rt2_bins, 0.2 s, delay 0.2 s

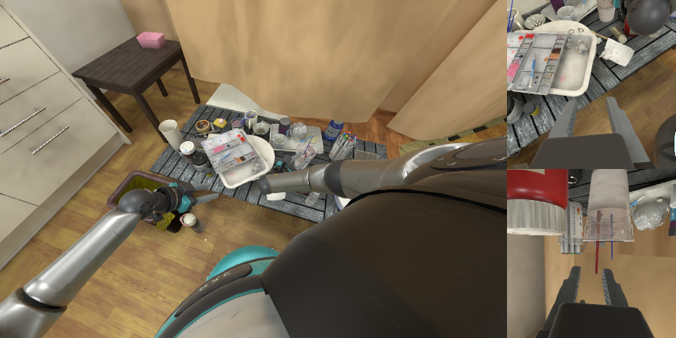R 359 -411 170, 27 -94 -22, 96 26 8, 28. L 359 -13 223, 22 -66 -72, -96 -27 -5, 38. Head -27 57. Camera 72 -31 748, 48 -24 -84, -45 -89 0

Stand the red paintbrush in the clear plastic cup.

0 120 138 142 128 128 128 97 128 128 128 128 128 128 134 128 128
